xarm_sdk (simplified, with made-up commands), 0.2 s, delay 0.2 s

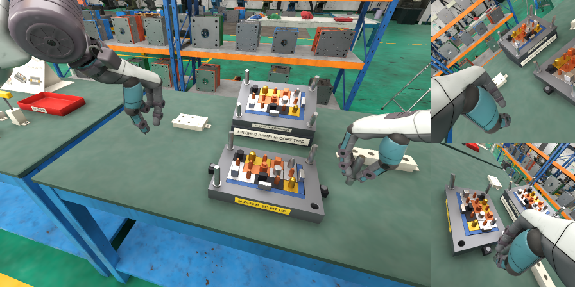R 651 -186 110, 0 -1 -100, 70 71 0, 4, tips 22 43 153, 34 68 154, 9 67 154. L 614 299 170, 0 0 -100, -99 16 0, 6, tips 21 -39 153, 23 -78 155, 9 -54 92. Base. Camera 260 24 427, 76 23 -61, 29 -96 0
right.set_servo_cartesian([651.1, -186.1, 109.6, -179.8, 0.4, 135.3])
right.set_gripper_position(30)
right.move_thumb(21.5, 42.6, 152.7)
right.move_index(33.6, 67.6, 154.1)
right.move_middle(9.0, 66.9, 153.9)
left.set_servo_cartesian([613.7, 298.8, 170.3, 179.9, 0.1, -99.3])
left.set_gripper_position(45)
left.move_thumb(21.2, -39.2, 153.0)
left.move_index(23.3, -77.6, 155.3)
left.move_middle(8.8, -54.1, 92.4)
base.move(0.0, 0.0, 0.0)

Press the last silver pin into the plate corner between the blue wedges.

right.set_servo_cartesian([591.7, -122.6, 97.8, -179.8, 0.1, 135.5])
right.set_gripper_position(0)
right.move_thumb(22.5, 54.3, 149.0)
right.move_index(32.2, 61.1, 151.8)
right.move_middle(8.2, 61.9, 151.6)
left.set_servo_cartesian([613.4, 299.0, 170.3, 179.9, 0.0, -99.3])
left.set_gripper_position(41)
left.move_thumb(21.1, -38.4, 153.0)
left.move_index(23.1, -76.8, 155.3)
left.move_middle(8.0, -54.2, 92.9)
base.move(0.1, 0.0, 0.0)
